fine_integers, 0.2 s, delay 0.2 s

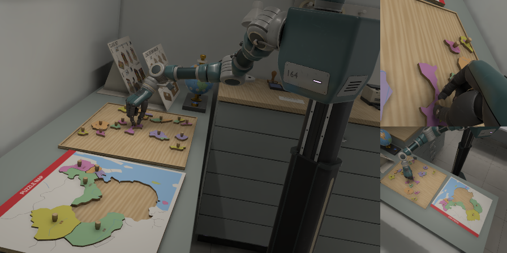R 149 -671 36, 0 1 -100, 100 4 0, 0, tips 15 36 125, 16 59 125, 6 44 70, -9 40 62, -21 39 55. Base. Camera 959 545 564, -64 -70 -33, -76 63 14
14917,-67123,3638,-21699,-22693,-102,47,1492,3617,12458,1566,5923,12532,626,4404,6976,-946,4004,6161,-2078,3908,5541,0,0,0

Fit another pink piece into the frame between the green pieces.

14908,-67122,4361,-21699,-22692,-103,0,1572,4353,12260,1660,5259,12336,631,4414,6499,-1040,4089,5814,-2096,4048,5299,8,19,0
